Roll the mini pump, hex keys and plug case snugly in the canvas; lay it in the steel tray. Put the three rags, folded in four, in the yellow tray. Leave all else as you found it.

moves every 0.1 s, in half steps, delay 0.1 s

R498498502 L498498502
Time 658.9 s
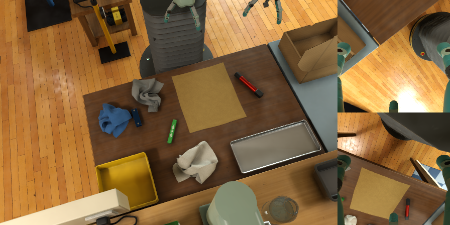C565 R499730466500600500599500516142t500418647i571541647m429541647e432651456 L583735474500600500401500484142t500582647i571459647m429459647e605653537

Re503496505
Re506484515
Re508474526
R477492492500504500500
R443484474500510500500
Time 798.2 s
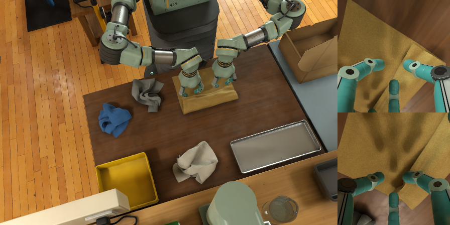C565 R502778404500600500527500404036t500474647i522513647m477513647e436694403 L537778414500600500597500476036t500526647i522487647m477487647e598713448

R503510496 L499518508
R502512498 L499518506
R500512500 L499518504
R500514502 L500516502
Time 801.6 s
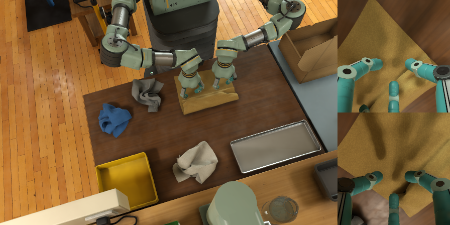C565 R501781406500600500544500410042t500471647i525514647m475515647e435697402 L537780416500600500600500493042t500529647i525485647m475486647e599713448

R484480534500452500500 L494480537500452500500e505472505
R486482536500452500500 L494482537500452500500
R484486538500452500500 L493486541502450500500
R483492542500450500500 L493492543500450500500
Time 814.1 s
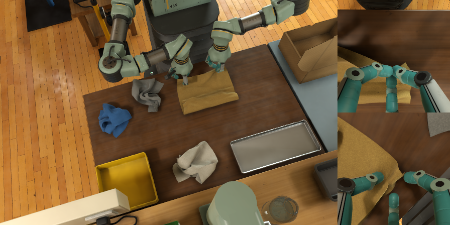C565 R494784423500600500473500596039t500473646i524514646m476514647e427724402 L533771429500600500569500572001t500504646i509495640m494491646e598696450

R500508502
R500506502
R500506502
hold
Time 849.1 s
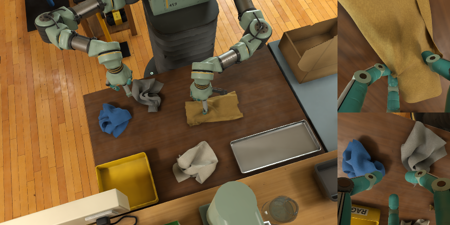C565 R434750393500600500600500505043t500470646i526515647m474515646e375696431 L513777390500600500523500403033t500556646i508494648m493495648e568723434

R509514495500458500500 L500468502
R509512495498458500500 L500470502
R509512495498458500500 L500468502
R509512495498458500500 L502468502
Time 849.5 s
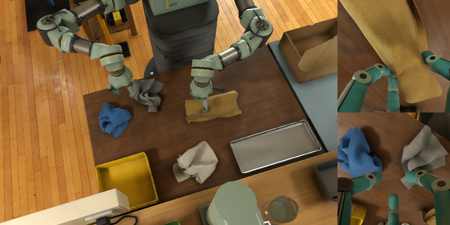C565 R436752392500600500596500527043t500470646i526515647m474515646e376698429 L513773390500600500523500403033t500556646i508494648m493495648e568720434

R509512495500458500500 L502468502
R507514495500458500500 L502468502
R507514495500460500500 L502468500
R507514495500460500500 L502470500
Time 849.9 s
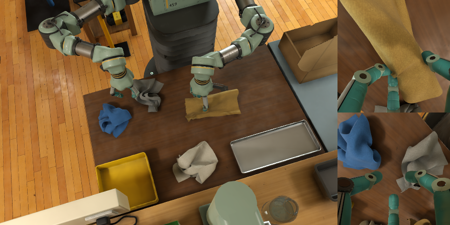C565 R437755391500600500588500548043t500470646i526515647m474515646e376700428 L513768390500600500523500403033t500556646i508494648m493495648e568717433

R509512495500460500500 L502470502
R507508497498470500500
hold
hold
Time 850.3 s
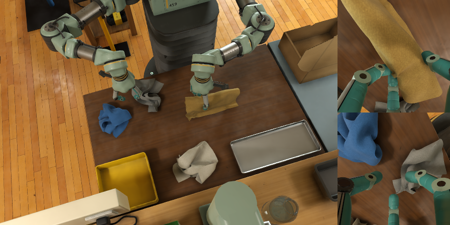C565 R438757390500600500577500564043t500470646i526515647m474515646e377702426 L513765389500600500523500403033t500556646i508494648m493495648e568714433

R502496502500498500500
hold
hold
hold
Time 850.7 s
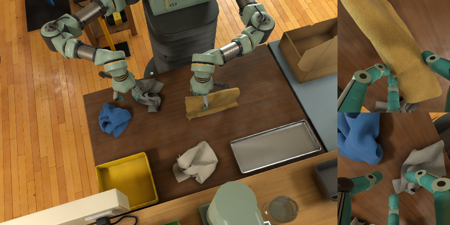C565 R438757390500600500576500565043t500470646i526515647m474515646e377703426 L513765389500600500523500403033t500556646i508494648m493495648e568713433

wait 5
R501498504
hold
hold
hold
hold
R505496505t500499500i501500500m499500500
R523500518500508500500t500490500i508505500m492505500
R545504534500516500500t500482500i515509500m485509500
R563508545500522500500t500480500i518510500m482511500
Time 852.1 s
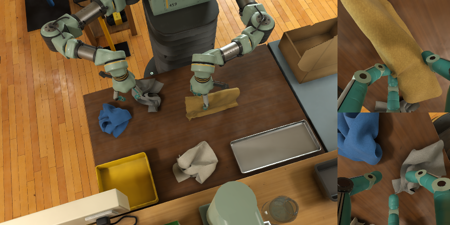C565 R438757390500600500576500565047t500468647i527516647m473516647e378703426 L513765389500600500523500403033t500556646i508494648m493495648e568713433

R570508552500524500500t500486500
R572510555500526500500m493504500
R572510555500526500500i503502500
R574510555500526500500
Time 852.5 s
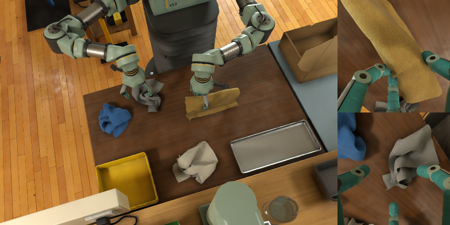C565 R448759397500600500583500555086t500448647i544525647m456526647e382701422 L513765389500600500523500403033t500556646i508494648m493495648e568713433

R574510555500526500500
R574510555500526500500
R574510553500526500500
R573512547496524497500
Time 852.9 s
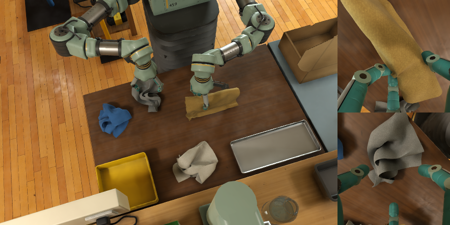C565 R459761405500600500590500543088t500448647i545526647m455526647e390698417 L513765389500600500523500403033t500556646i508494648m493495648e568713433

R570514540492522497500
R569516534489522494500
R570516532487522494500
R570516530485520493500
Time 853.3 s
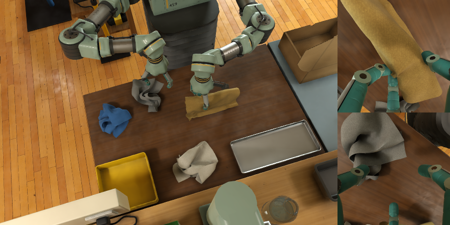C565 R470764411501600497595500531088t500448647i545526647m455526647e400696412 L513765389500600500523500403033t500556646i508494648m493495648e568713433

R570518530485520493500
R570518530485520491500
R566516527485520491500
R549510522489514494500
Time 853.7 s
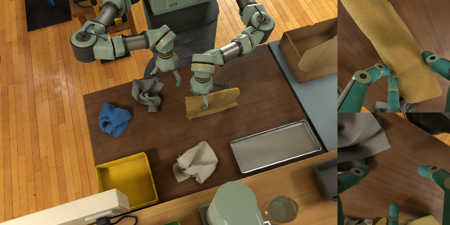C565 R481767415503599488598499520088t500448647i545526647m455526647e412695407 L513765389500600500523500403033t500556646i508494648m493495648e568713433

hold
hold
hold
R502498502
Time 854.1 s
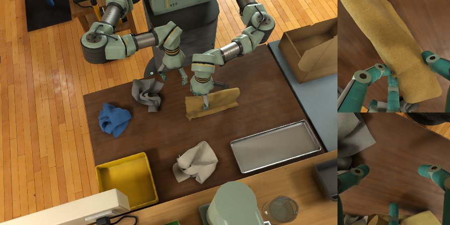C565 R487768417505599483599498514088t500448647i545526647m455526647e420695405 L513765389500600500523500403033t500556646i508494648m493495648e568713433

hold
hold
hold
R502498502
hold
R502498502
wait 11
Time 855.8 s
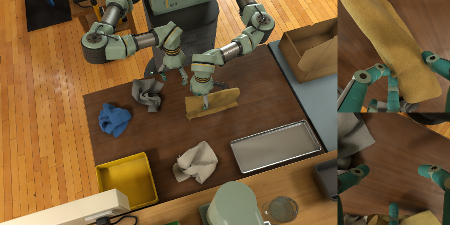C565 R487768417505598483599497514088t500448647i545526647m455526647e420695405 L513765389500600500523500403033t500556646i508494648m493495648e568713433

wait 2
R475490492504498503500t500505500i496497500m504497500
R448484481510494504500t500512500i490494500m510494500
R424480471513490504500t500512500i490494500m510494500
R412478467515488505500t500512500i490494500m510494500
R410478467515486505500t500512500i489494500m511494500
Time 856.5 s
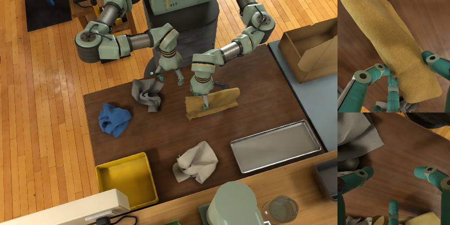C565 R482767414504599487599498517070t500457647i538522647m463522647e412695407 L513765389500600500523500403033t500556646i508494648m493495648e568713433

R410478467515486507500t500508500i492496500m507496500
R412478467515488507500t500507499i491495498m509495498
R414478467513488506500t500503500i497498500m503498500
R426480469510488504500t500506499i493496498m507496498 L499500506
